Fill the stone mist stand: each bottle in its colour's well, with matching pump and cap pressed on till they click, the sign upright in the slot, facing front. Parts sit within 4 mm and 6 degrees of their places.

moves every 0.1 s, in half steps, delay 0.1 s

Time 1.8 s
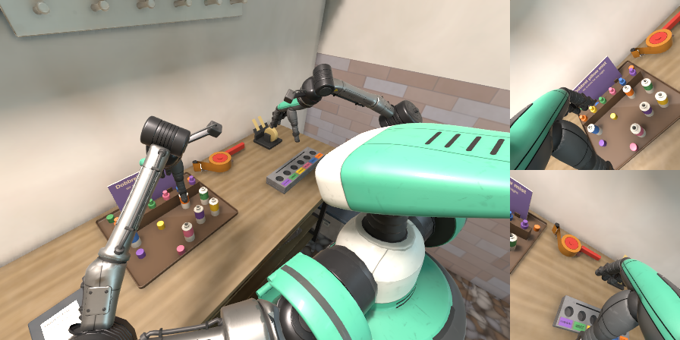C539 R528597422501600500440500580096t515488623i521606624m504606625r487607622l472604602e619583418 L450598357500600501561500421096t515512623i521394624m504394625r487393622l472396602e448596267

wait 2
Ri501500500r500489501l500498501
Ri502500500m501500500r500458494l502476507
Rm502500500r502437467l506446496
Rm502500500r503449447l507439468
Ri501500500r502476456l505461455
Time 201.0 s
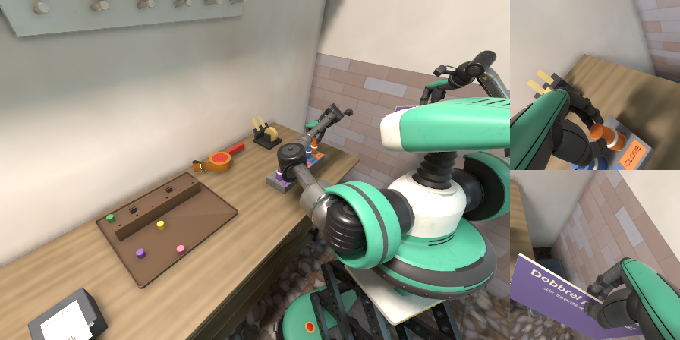C539 R671594463500600500500500600000t516538624i525551626m505552625r490543556l478542551e724600402 L578648494504600504540502409019t514471624i524437625m506438624r490457556l478458551e533614402

Lt500502500i500498500m500498500
L498496501t500502500i500498500m500498500
L493474498t500507500i500492500m500492500r500501502l500501501e496482499
L481452494t501507500i500492500m500491500r500502506l501502505e486472496
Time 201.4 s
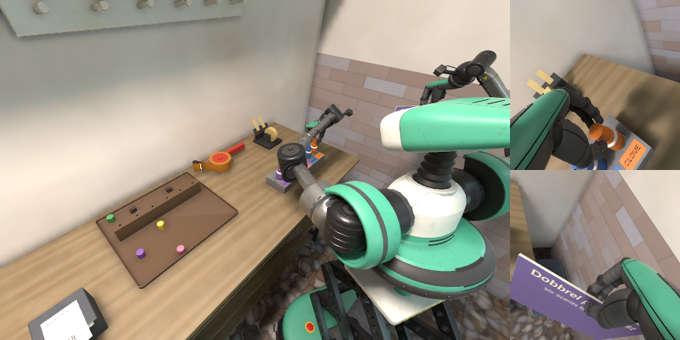C539 R671594463500600500500500600000t516538624i525551626m505552625r490543556l478542551e724600402 L577648494504600504540502409024t514474624i524434625m506435624r490457556l478458551e533612402

L451448481500494500500r500502504l500502504e461478486
L420456467500486500500i500497500m500497501r500503504l501502504e439488477
L404470456500478500500m500499501r500502504l500501504e427494469
L402478450500474500500e427496462
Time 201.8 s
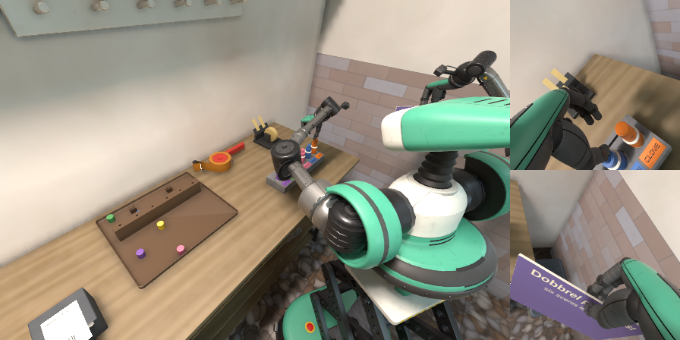C539 R671594463500600500500500600000t516538624i525551626m505552625r490543556l478542551e724600402 L563637488504600505549503413038t515480624i524427625m506426625r490461562l478461556e521609397

L403484443498472501500
L405488441498470501500r500500502l501500502
L406492438498470501500
L407492435498470501500r500499501
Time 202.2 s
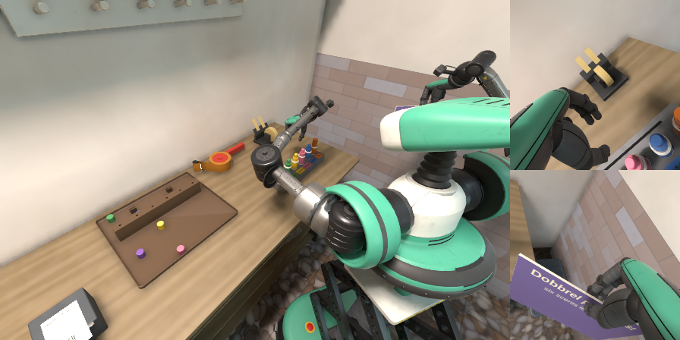C539 R671594463500600500500500600000t516538624i525551626m505552625r490543556l478542551e724600402 L545635477503600506564503423039t515480624i524427625m506426625r490461565l479461559e507610388

L408494433498472501500r500499501e444498445
L409496430498472501500e448496442
L413496429497470499500e451500439
L414500426497470499500e454502438
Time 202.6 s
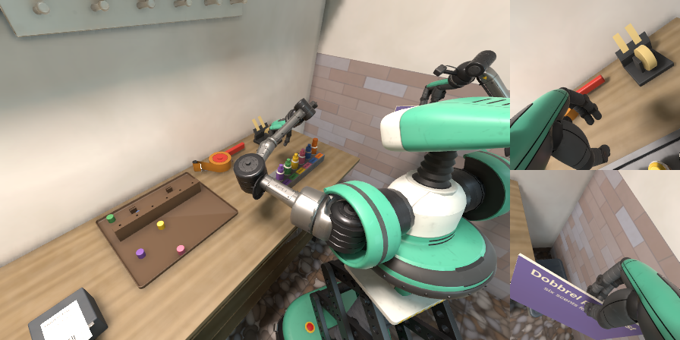C539 R671594463500600500500500600000t516538624i525551626m505552625r490543556l478542551e724600402 L525634463502600506578503438039t515480624i524427625m506426625r490460566l479461560e495610375

L414500426498472501500
L414500425498472501500
L417500423498470501500
L419502421498470501500
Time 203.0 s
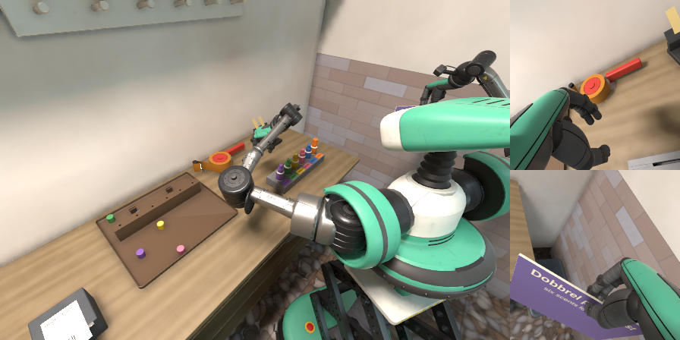C539 R671594463500600500500500600000t516538624i525551626m505552625r490543556l478542551e724600402 L507634448501600506590502456039t515480624i524427625m506426625r490460566l479461560e487611361

L421502420498470501500
L421502420498472501500e478492421
L422504419500472500500e484488419
L424504417500470500500
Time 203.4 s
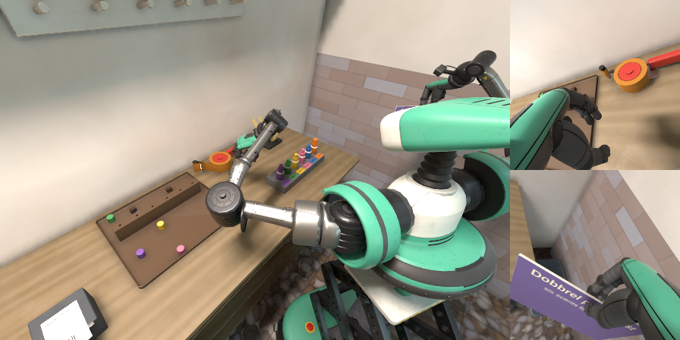C539 R671594463500600500500500600000t516538624i525551626m505552625r490543556l478542551e724600401 L490634431499600506597502476039t515480624i524427625m506426625r490460566l479461560e482610343

L427506415498470501500
L429508415498472501500
L429510415498472501500
L431510414498470501500
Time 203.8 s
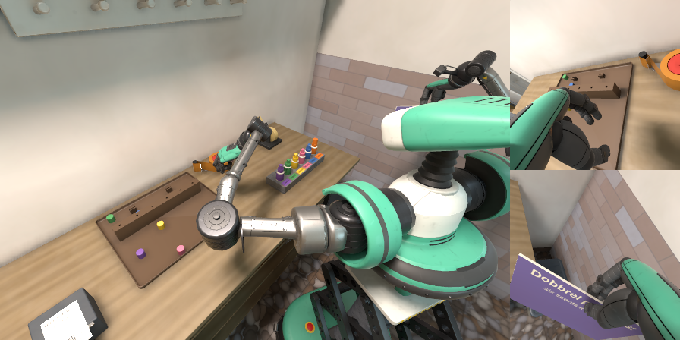C539 R671594463500600500500500600000t516538624i525551626m505552625r490543556l478542551e724600401 L474636413498600506600502497039t515480624i524427625m506426625r490460566l479461560e481608326

L432510412498470501500
L434512411500472500500
L438516410500472500500
L440520409498470501500e521490433
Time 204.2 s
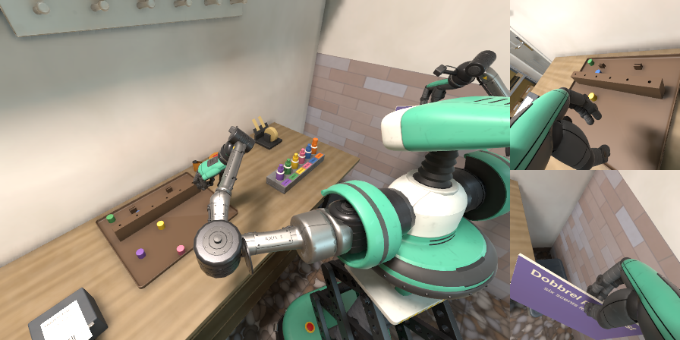C539 R671594463500600500500500600000t516538624i525551626m505552625r490543556l478542551e724600401 L460639394497600505598502519039t515480624i524427625m506426625r490460566l479461560e485604309

L442524408498470501500e523492441
L446528409500470500500
L451534409500472500500
L457546409500474500500
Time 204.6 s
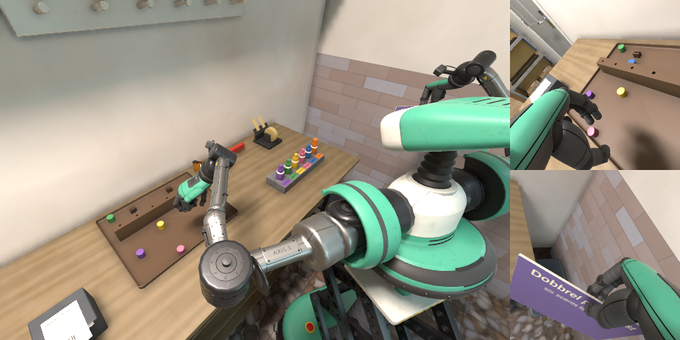C539 R671594463500600500500500600000t516538624i525551626m505552625r490543556l478542551e724600401 L448645374496600504592502540039t515480624i524427625m506426625r490460566l479461560e490602297

L465560419498484501500
L474572433498492501500
L485572457
L495562479
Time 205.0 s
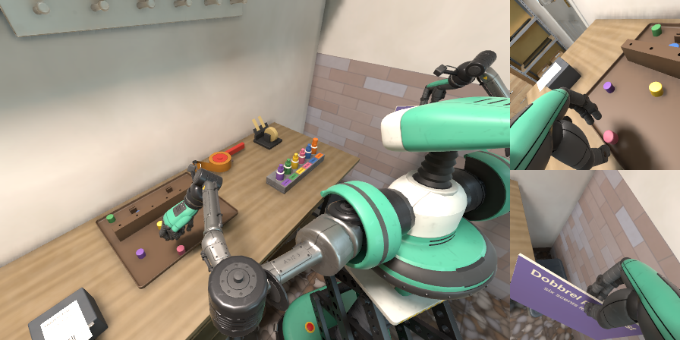C539 R671594463500600500500500600000t516538624i525551626m505552625r490543556l478542551e724600401 L441658358496600503587502549039t515480624i524427625m506426625r490460566l479461560e495599289

L500536494
hold
L500500500
hold
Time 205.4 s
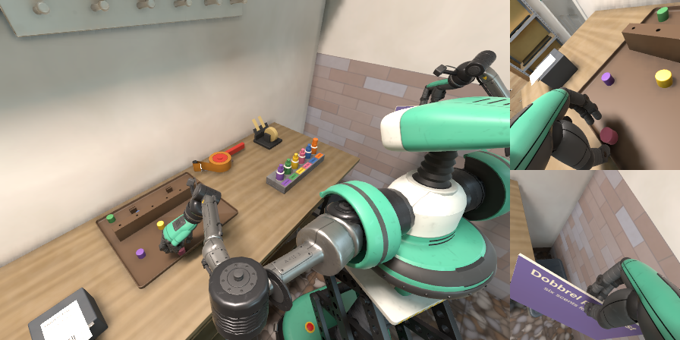C539 R671594463500600500500500600000t516538624i525551626m505552625r490543556l478542551e724600401 L440665357496600503587502549039t515480624i524427625m506426625r490460566l479461560e495599289

L500500500t500498500i500502500m500503500
L500506500t500497500i500501500m500502499
L500514500t501490499i500504500m500505499r500500498l500499498
L498518501t500501500i500499500m500501500r499500500l500499500
Rt503521491 L498518501t500495499i500503500m500504500r500500499l500500499
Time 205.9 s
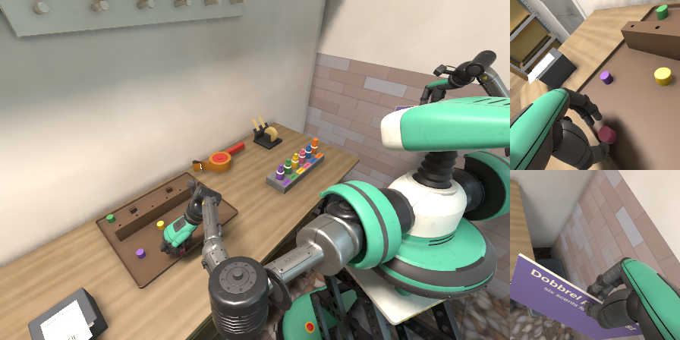C539 R671594463500600500500500600000t516538624i525551626m505552625r490543556l478542551e724600401 L440667357496600503587502549030t516474624i524429625m506430625r490460565l479460559e495599290

L500520500t499501501i500501501m500501501r500500501l500501501e497510503
L500522500t500498500i500504500m500504500
L500514500t500498501i500505500m500504500
L500506500t500496500i500506500m500505500
